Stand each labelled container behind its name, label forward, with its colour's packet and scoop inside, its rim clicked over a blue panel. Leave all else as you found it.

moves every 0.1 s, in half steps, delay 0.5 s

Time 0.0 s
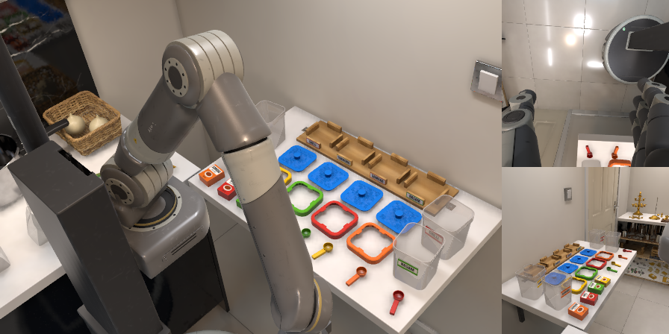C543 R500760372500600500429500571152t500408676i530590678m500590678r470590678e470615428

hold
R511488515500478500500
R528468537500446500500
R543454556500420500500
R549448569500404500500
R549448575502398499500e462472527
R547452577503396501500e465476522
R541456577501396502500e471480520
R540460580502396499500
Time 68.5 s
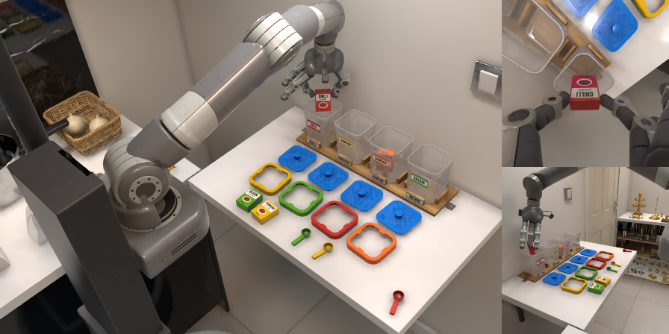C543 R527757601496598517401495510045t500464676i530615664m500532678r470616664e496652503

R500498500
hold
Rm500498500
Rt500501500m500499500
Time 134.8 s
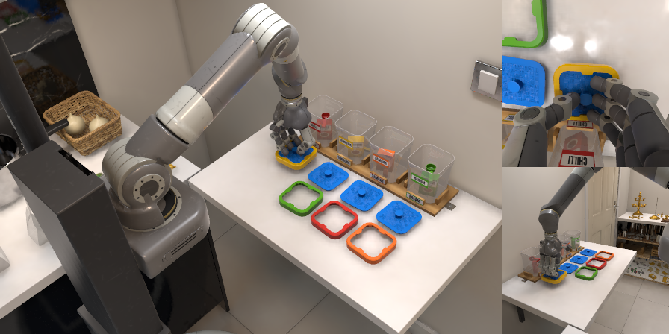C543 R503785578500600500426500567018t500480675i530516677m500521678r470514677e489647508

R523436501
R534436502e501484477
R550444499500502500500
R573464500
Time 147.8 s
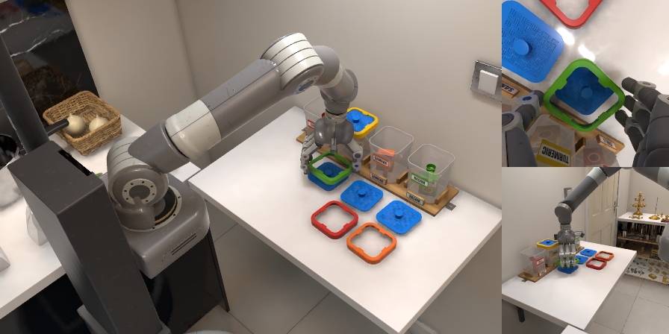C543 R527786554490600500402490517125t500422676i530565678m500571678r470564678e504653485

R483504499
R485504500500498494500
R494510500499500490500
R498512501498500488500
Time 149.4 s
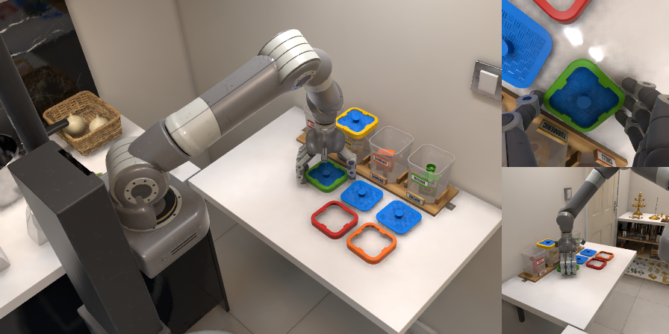C543 R524795555499600500401499516126t500422675i530565678m500571677r470564678e503654490

Rt500497501m500507501
hold
hold
Rt500501500
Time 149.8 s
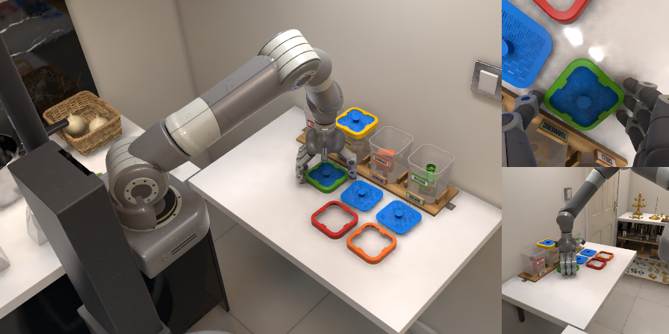C543 R524795555499600500401499516131t500419675i530568678m500574677r470567678e503654490

Rt500501500
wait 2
R502470499500520500500t500508500i500492500m500492500r500492500
R502440499499544498500t500512500i500489500m500489500r500489500
R502438499499566498500i500489500m500489500r500489500
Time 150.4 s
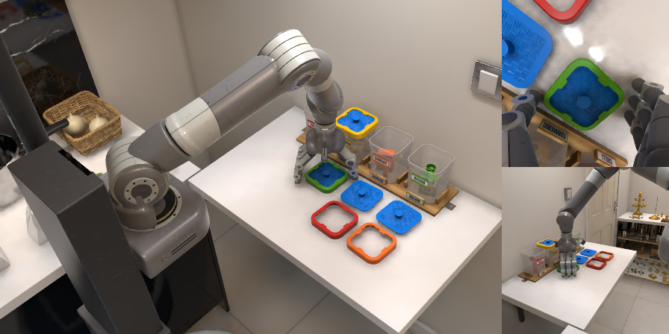C543 R524795555499600500401499516142t500416676i530581678m500582678r470581678e503654490

R501456502500578500500t500507500i500489500m500489500r500489500
R503476503500568500500t500505500i500489500m500489500r500489500
R503490501500546500500t500505500i500489500m500489500r500489500
R500496500500524500500t500507500i500489500m500489500r500489500
Rt500508500i500488500m500489500r500489500
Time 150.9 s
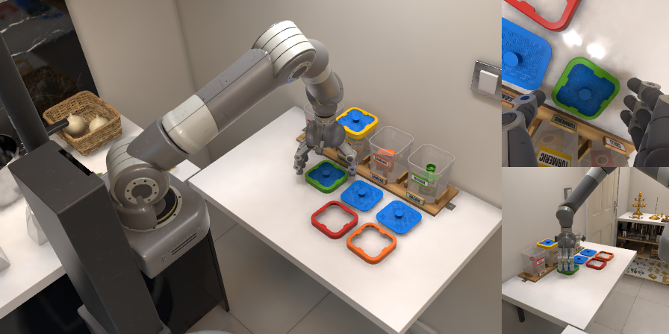C543 R525786555500600500408500539125t500425676i530572678m500573678r470572678e500649489

Rt500509500i500488500m500489500r500489500
Rt500510500i500488500m500488500r500488500
Rt500510500i500488500m500488500r500488500
Rt500510500i500488500m500488500r500488500
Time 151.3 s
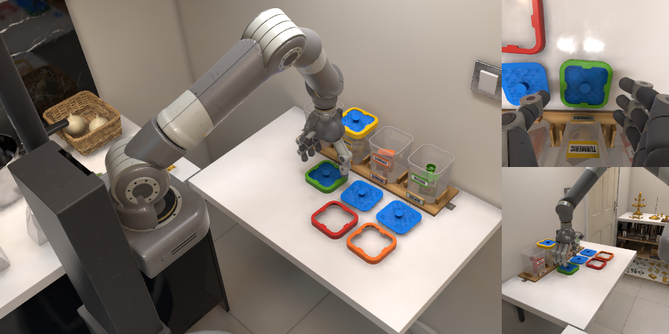C543 R525782555500600501434500575105t500431676i530559678m500560678r470559678e496643491

Rt500510500i500488500m500488500r500488500
Rt500511500i500488500m500487500r500487500
Rt500512500i500494500m500494500r500494500
Rt500512500i500495500m500494500r500494500
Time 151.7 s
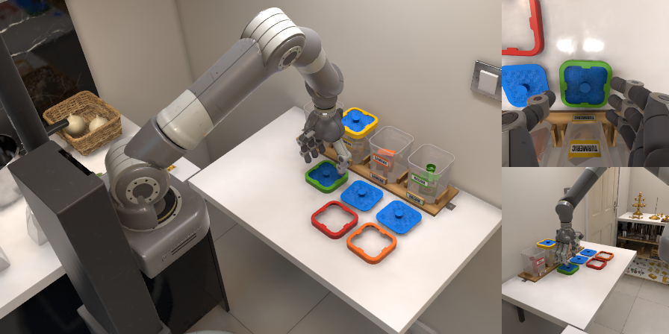C543 R525782555500600500435500576082t500441676i530545678m500546678r470545678e496642491

Rt500512500
Rt500513500
R500508500t500507498i500496499m500495499r500496499
R499528498500498500500t500503499i500499500m500499500r500499500
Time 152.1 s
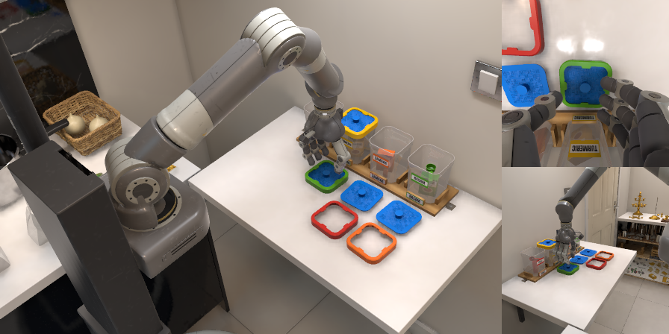C543 R525782555500600500435500576055t500453677i530530678m500531678r470531678e496642491

R499544496t500506498i500498499m500498499r500498499
R499544498t500516496i500493498m500493498r500493498
R500534500t500502500i500501500m500501500r500501500
R499522498
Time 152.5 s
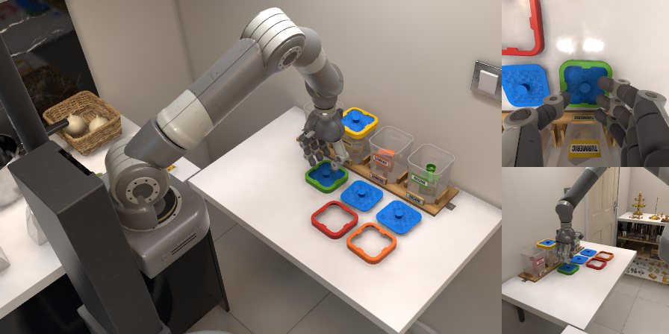C543 R525782555500600500435500576037t500467677i530527678m500527678r470527678e496642491

R497514499
R498506501t500497501
hold
Rm500502501
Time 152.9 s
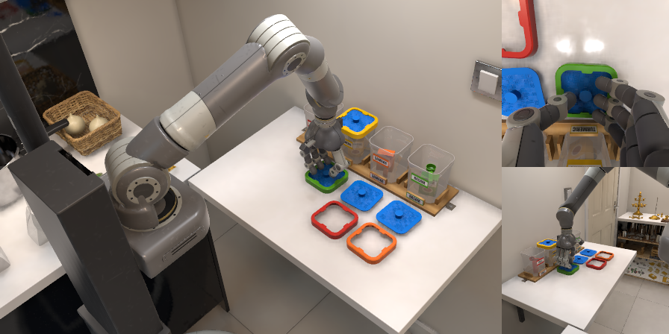C543 R525791555500600500434500575022t500477674i530522677m500522677r470522677e498648494

Rt500498501i500502501r500502501
Rt500504501i500495501m500496501r500496501
Rt500509500i500491500
Rt500505500i500495500m500495500r500494500
Rt500505500i500494500m500494500r500494500
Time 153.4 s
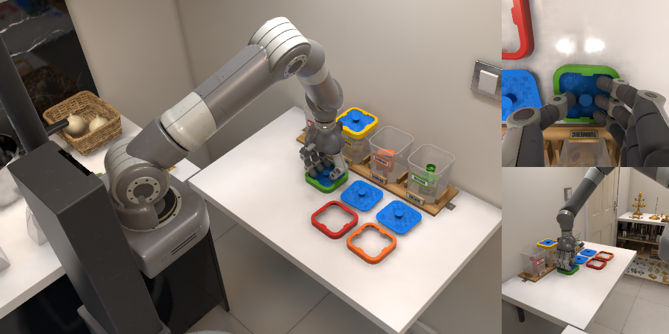C543 R525793555500600500434500575030t500472675i530526678m500525678r470525678e499649495

Rt500501500i500499500m500498500r500499500
Rt500504499i500498499m500498499r500499499
Rt500507497i500498498m500496498r500498498
Rt500508497r500497498
Ri500497499m500495498r500497499
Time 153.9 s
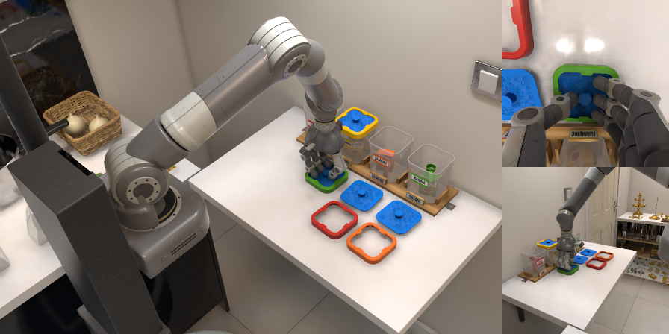C543 R525792555500600501434500575022t500477676i530520678m500522678r470522679e499649494

Ri500498500
Rm500494499
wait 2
R498484501
R498464501e495480485
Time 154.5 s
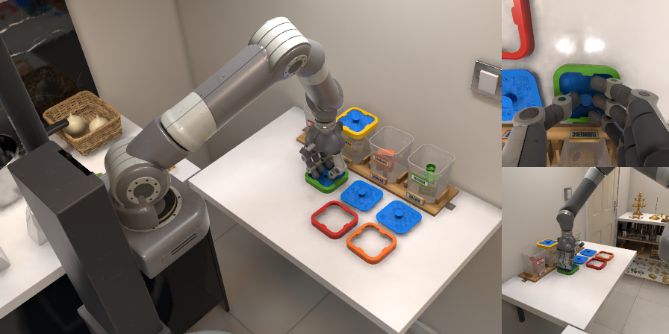C543 R525793555500600500434500575018t500480675i530515676m500521678r470516676e499649494

R500446500m500493498
R501436497
R504430499r500499500
R504432499
R508432498
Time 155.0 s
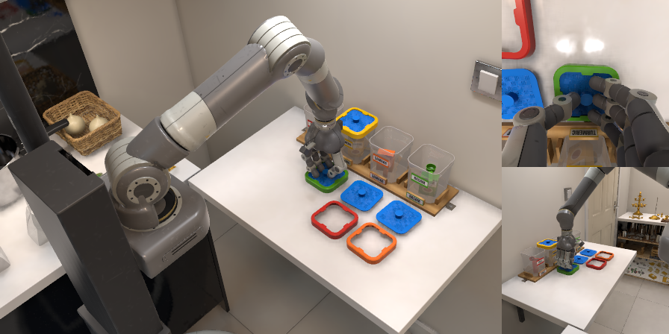C543 R525790555500600500434500575018t500480675i530514677m500522678r470516676e498648494

R511432496
R515432495
R523434493
R536434489498498501500
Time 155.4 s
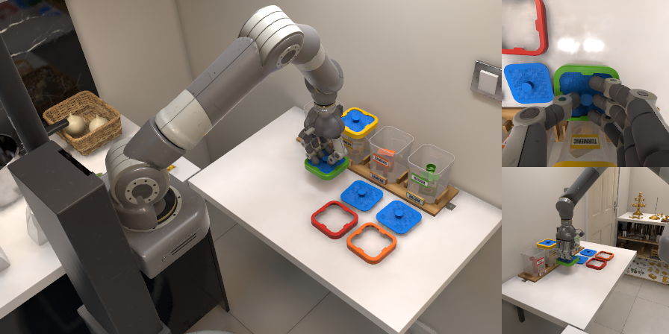C543 R525776555500600501434500575018t500480675i530514677m500522678r470515676e495640489

R552438484
R573462477
R587486471500498500500
R597502468
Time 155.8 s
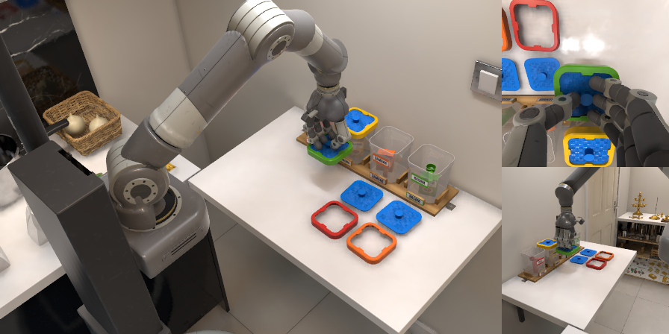C543 R529759553500600501434500575018t500480675i530514677m500522678r470515676e490631483

R597508468
R597510468500498500500e541550489
R597508468
R597510468
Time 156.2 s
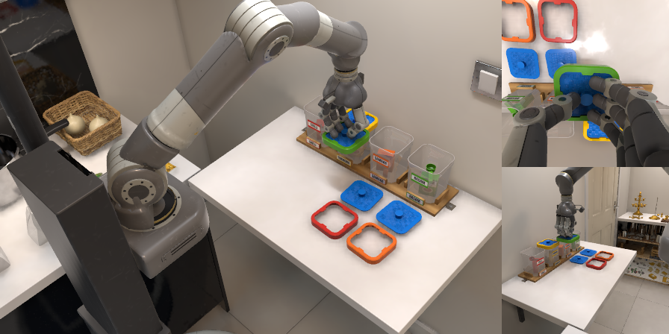C543 R541750549500600500433500574018t500480675i530514677m500522678r470515676e490630480

R595510470501498497500
R595508470
R593508469499498498500
R578508475
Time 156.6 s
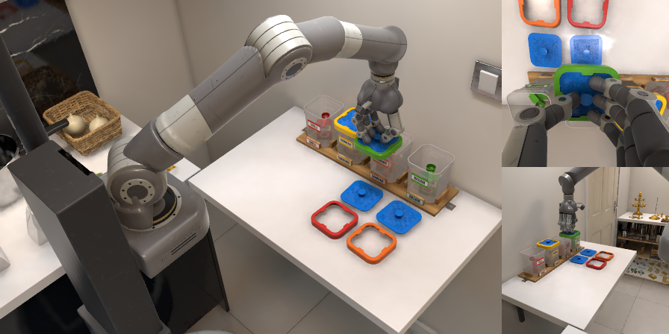C543 R563751542499600500432500573018t500480675i530514677m500522678r470515676e499640478

R558504484
R531500490
hold
hold
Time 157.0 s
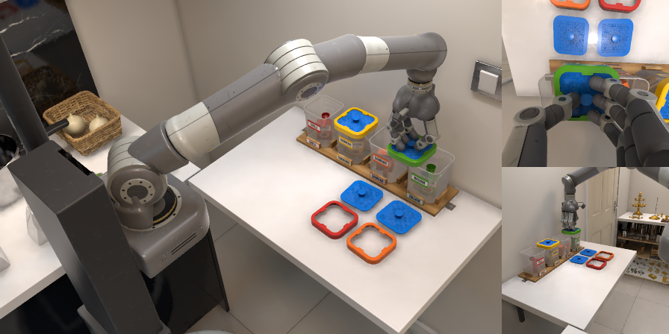C543 R587754533499600500431499572018t500480675i530514677m500522678r470515676e508658481

Rt500505499m500492497
R501502502
R501512502
R501522502500502500500
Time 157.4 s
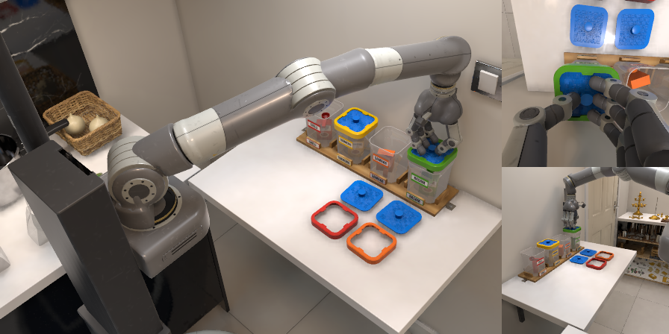C543 R594754531500600500431499572018t500480675i530514677m500522678r470515676e510667484

R501522502
R501516502
R500512500
R500512500
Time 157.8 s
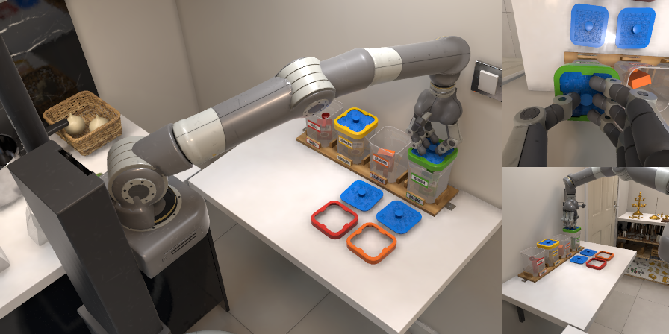C543 R595755531500600500431500572018t500480675i530514677m500521678r470515676e510667484

R500510500
hold
hold
R500502500t500503499m500496499
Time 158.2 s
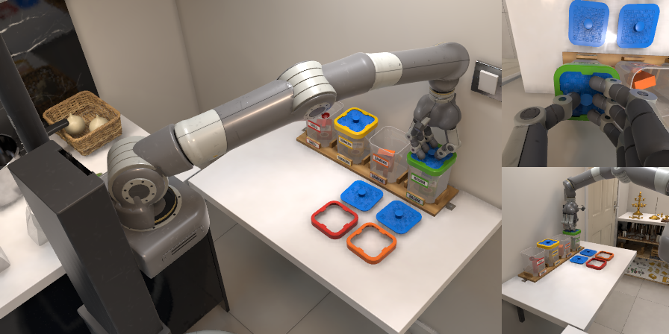C543 R595759532500600500431500573018t500480675i530514677m500521678r470515676e510669484

Rt500501500m500499500
Rt500498500i500502500m500502500r500502500
Rt500497500i500503500m500503500r500503500
Rt500496500i500505500m500504500r500505500
Rt500493500i500508501m500506500r500507501
Rt500492500i500508501m500507500r500507501
Rt500492501i500506501m500506500r500506501
Rt500493501i500504501m500505501
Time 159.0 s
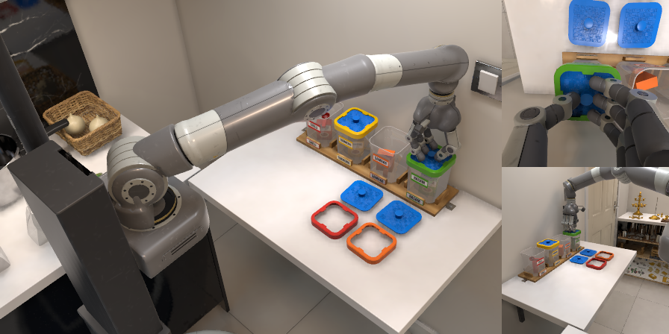C543 R595760531500600500431500573019t500480676i530514677m500522678r470515676e511670484

hold
R500494500r500502501
R500482500t500499500m500500499r500501500
R500478500t500508498i500497499m500495499r500497499
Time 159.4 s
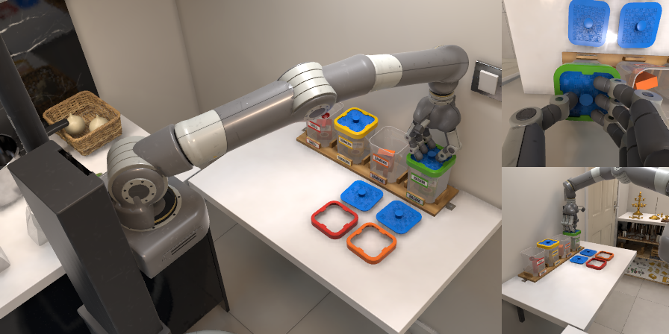C543 R595760532500600500431500573031t500473675i530523677m500528678r470523677e511670484

R499486498t500516495i500493498m500491498r500493498
Rt500501500i500501500m500500501r500500501
Rt500496502m500500501r500503501
Rm500501501
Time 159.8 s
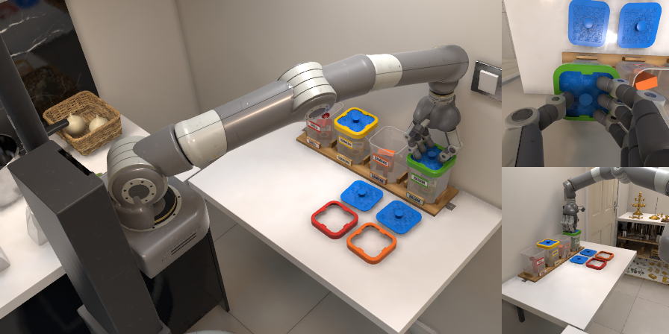C543 R595759532500600500431500573040t500468676i530526678m500531678r470526678e510669484

R499498503t500489501i500510500m500507500r500510500
R497498503t500483500i500517500m500515500r500517500
R497498503t500478500i500522500m500521500r500522500
R498500501i500516500r500516500
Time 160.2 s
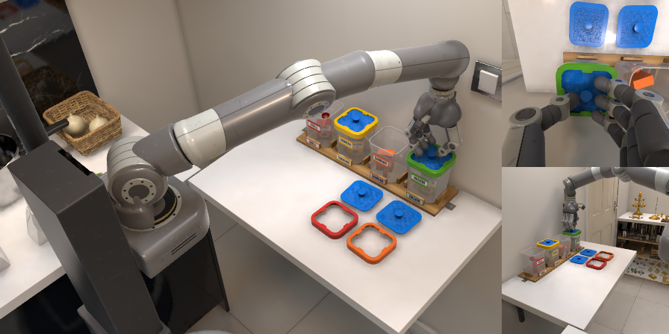C543 R595757531500600500431500573027t500476674i530523677m500527678r470523678e510668484

R500504500t500490500
R500506500
R500508500
R500508500
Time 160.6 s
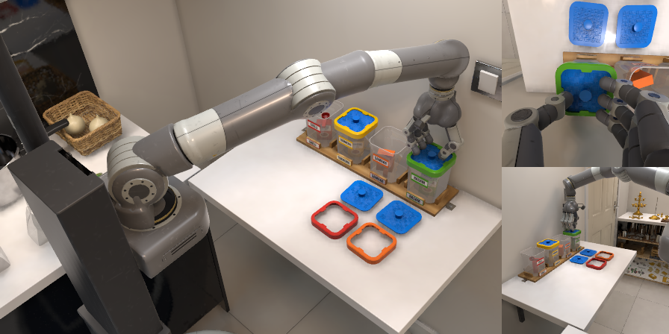C543 R594757532500600500431500573052t500462676i530537678m500537678r470537678e510667484

R500512500
R500516500
R500520500
R500528500
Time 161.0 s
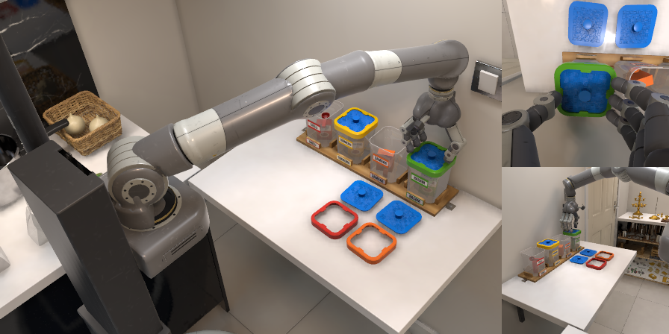C543 R594758532500600500431500573076t500450676i530549678m500549678r470549678e510668484

R498538501
R498548501i500500501
R500552500m500500501
hold
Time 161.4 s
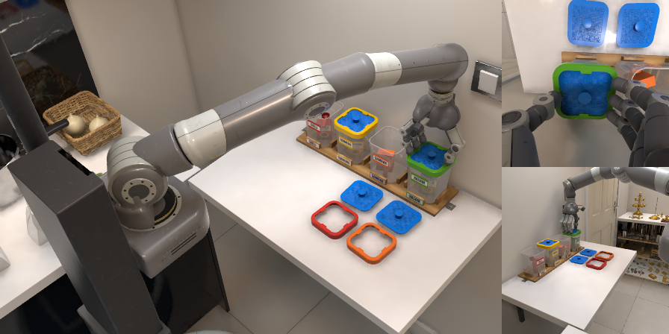C543 R594759532500600500431500573077t500449676i530549678m500549678r470549678e510669484

R500542500r500501501
R500524500i500501502
R500506500i500501502
R500488500i500501502m500500501r500501501
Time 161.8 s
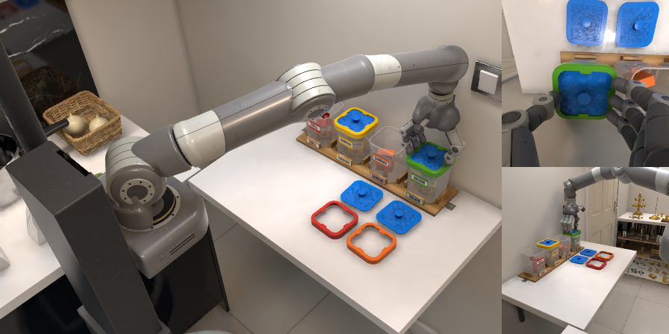C543 R594760532500600503431498573077t500449676i530549677m500549677r470548678e511671484

R498480501
hold
Ri500499499r500499500
hold
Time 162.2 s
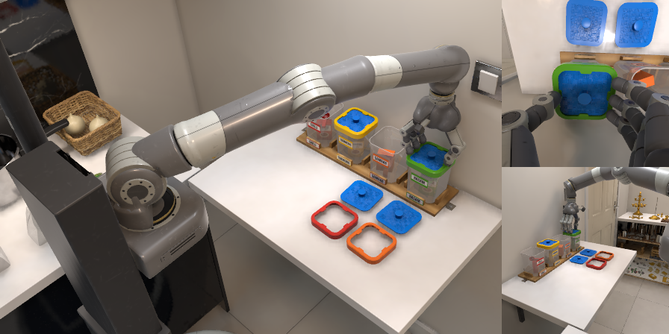C543 R594760532499600502431498573077t500449675i530549677m500549678r470549678e511670484

Rr500499499
R493488498500498500500t500491500i500509499m500509499r500509499
R479470494500494500500t500483500i500517500m500517500r500517500e495460477
R460470487500488500500t500476500i500524500m500524500r500524500
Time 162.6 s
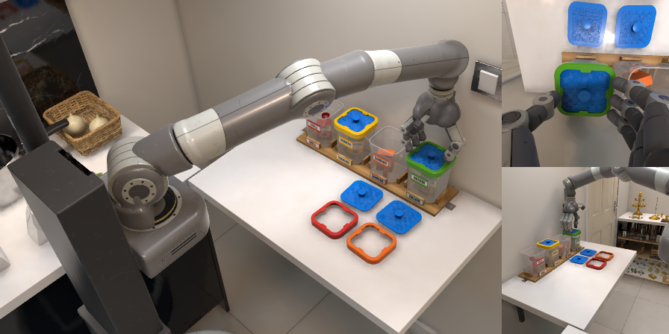C543 R594757532500600500431500573077t500449676i530550679m500549679r470550679e510668484

R441490479500484500500t500473500i500521500m500525500r500521500
R430508478500482500500t500482500i500518499m500518499r500518499
R423518476500478500500t500489499
R412532473499474503500t500495500
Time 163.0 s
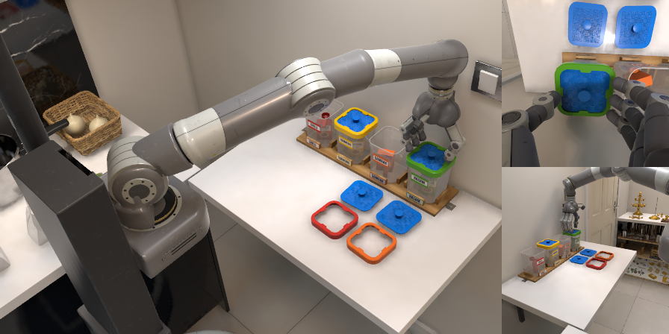C543 R593755532500600500430500572086t500445676i530553678m500554678r470554678e509663482

R401542470499472503500i500502500m500501500r500502500
R395552466501472502500t500499500
R392556465501470502500e482470457
R392558465501470502500
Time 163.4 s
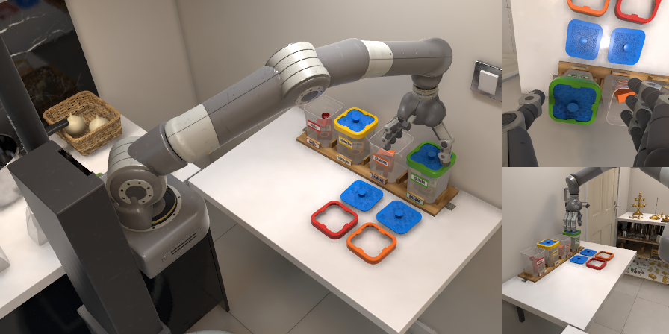C543 R580754527501600500422501562140t500418676i530580678m500581678r470580678e504647471

R393558466501470502500
R396558470499472503500
R402556470499474503500
R426546477501480502500
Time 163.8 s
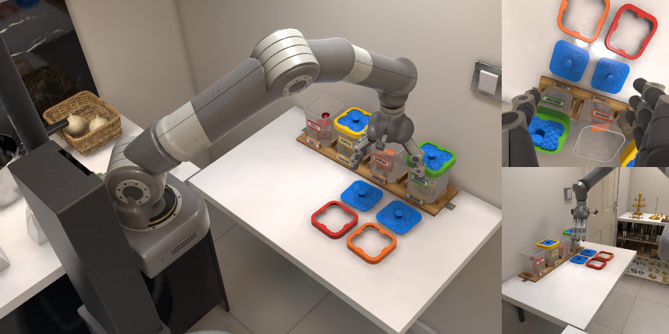C543 R561762522501600500411501546145t500415676i530583678m500583678r470583678e500639465

R453534483500486500500
R477518493
hold
hold
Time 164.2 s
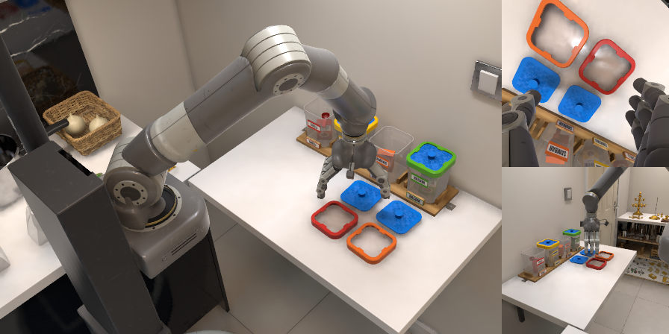C543 R537775514501600500403501525144t500415676i530583678m500583678r470583678e497634460

hold
R500520500
R500538500
R502546499
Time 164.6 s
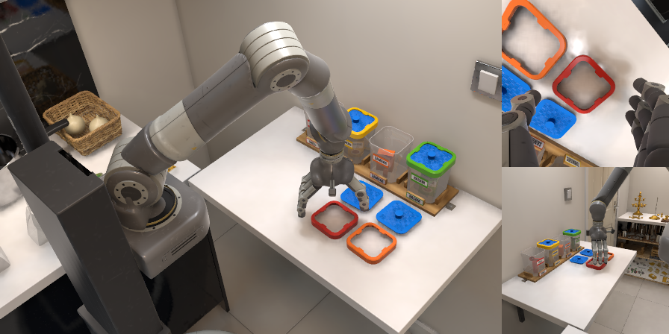C543 R525783511501600500401501513144t500415676i530583678m500583678r470583678e496633461

R501546497
R498534501
R500520500
hold
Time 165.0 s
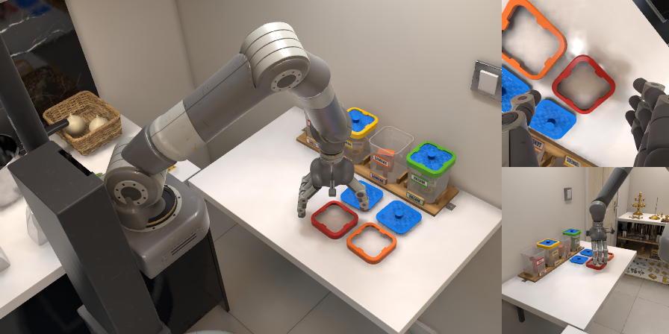C543 R525785511501600500401500514144t500415676i530583678m500583678r470583678e497635461

hold
hold
hold
Rt500504500i500496500m500496500r500495500
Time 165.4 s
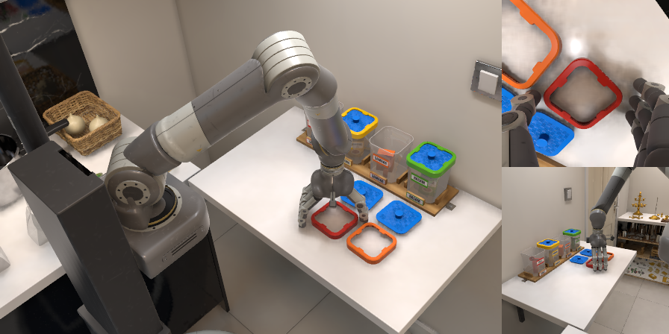C543 R525795511500600500401500514144t500415676i530583678m500583678r470583678e502641465

Rt500512500i500488500m500488500r500488500
Ri500488500m500488500r500488500
Ri500495500m500491500r500495500
Rt500494500i500496500m500501500r500496500
Rt500498501i500499501m500498501r500499501
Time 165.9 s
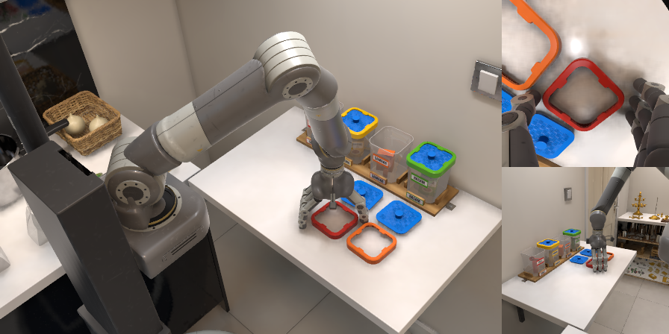C543 R526795511500600500401500514144t500416676i530583678m500583678r470583678e502641465

Rt500504502i500497501m500496501r500497501
Rt500513502i500493501m500491501r500493501
Ri500493500
Rm500491501r500494500
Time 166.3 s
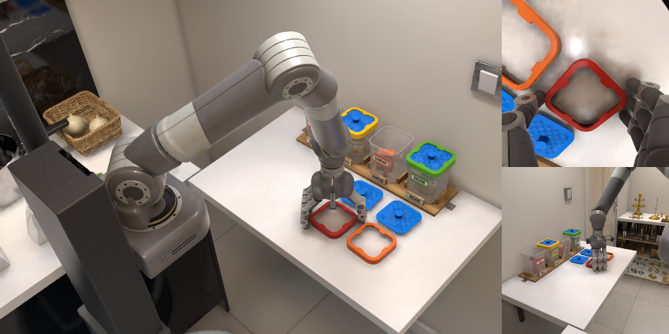C543 R526795511500600500401500514126t500424676i530572678m500574678r470572678e502641465

Rt500509501i500496500m500487501r500496500
Rt500509500i500497500m500486501r500496500
Rt500510500i500496500m500485501r500496500
Rt500511500i500496500m500484501r500496500
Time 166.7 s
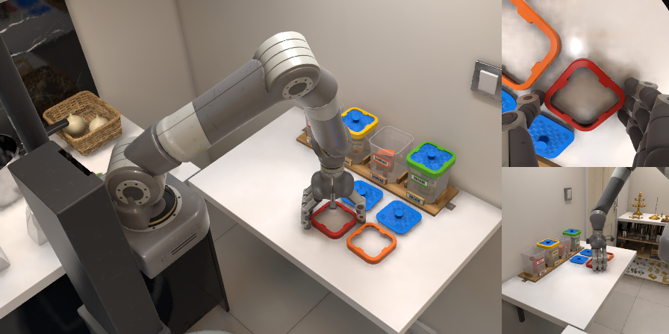C543 R526795511500600500401500514125t500425677i530567679m500573678r470566679e502641465

Rt500509501i500498500m500488501r500499500
R501498502t500505501i500500499m500490501r500502500
R505482509t500504501i500501500m500491501r500504500
R517464520498498501500t500503500i500502500r500503499
R543460543494496500500t500503500m500492501
R567466565492494500500t500503500
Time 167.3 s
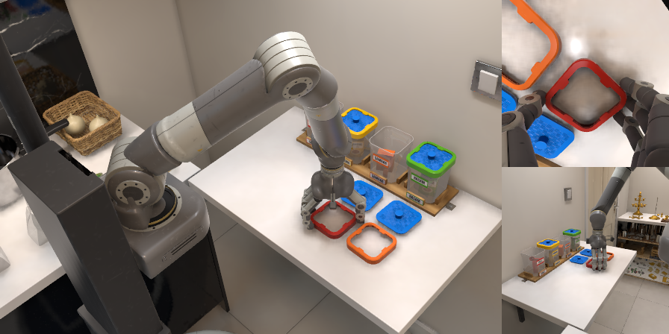C543 R526795511500600500401500514124t500426676i530562679m500573678r470560679e502641465

R576474581490492501500r500501500e519540542
R575482577489492499500t500503501m500493501
R556496560493494498500
R537508539i500501500
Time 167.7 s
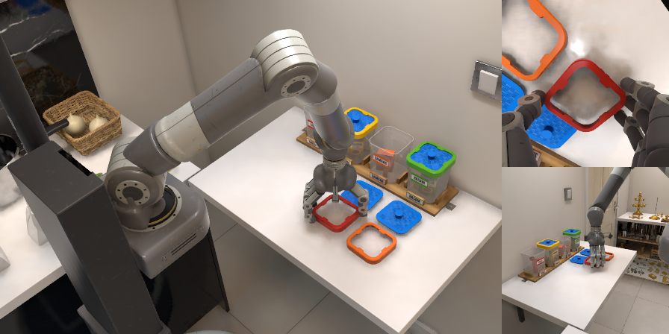C543 R530789515501600498401501512125t500424676i530563678m500572677r470563678e501640466

R518510517497498499500
hold
hold
hold
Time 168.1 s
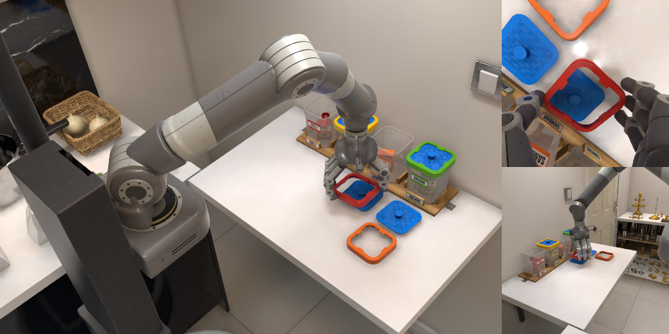C543 R545785530500600492400501507125t500423676i530564678m500572678r470564678e504647474

R499514498
R499528498501500502500
R499528498
R501518497
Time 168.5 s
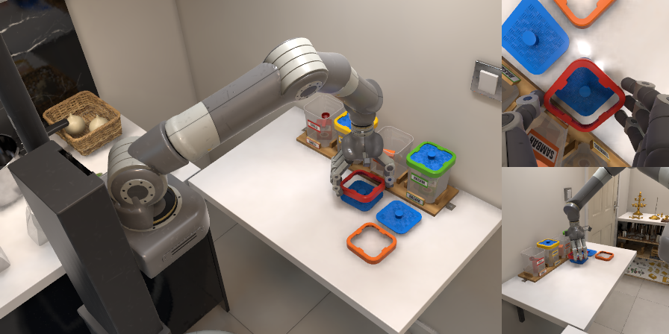C543 R548786533500599490400501506125t500423676i530564679m500572678r470564678e506652479

R499510490
R499504484502500499500
R502504485506500500500
R502508493509500501500
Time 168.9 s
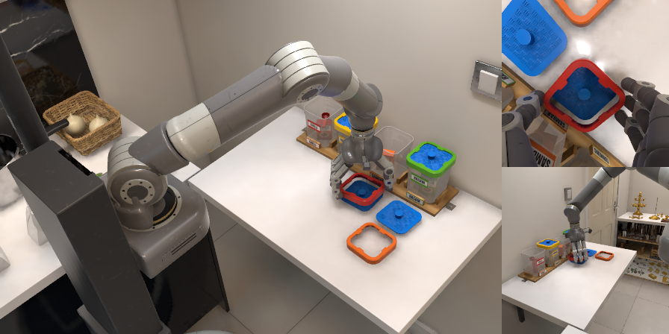C543 R548791533500600490400500506125t500423676i530564678m500572678r470564678e507655479

R499512498511500501500
R500512500513500500500
hold
hold
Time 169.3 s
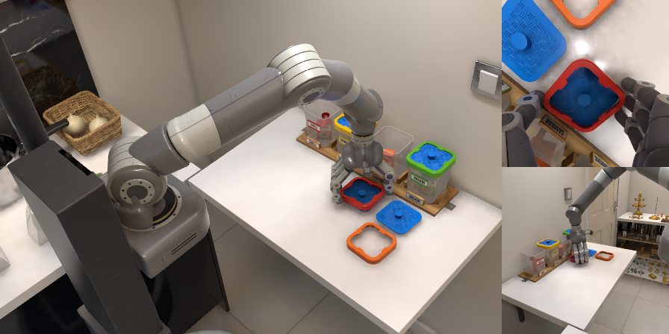C543 R548792531500600491400500506125t500423676i530564678m500572678r470564678e507656478

R498500501502500499500
hold
hold
hold
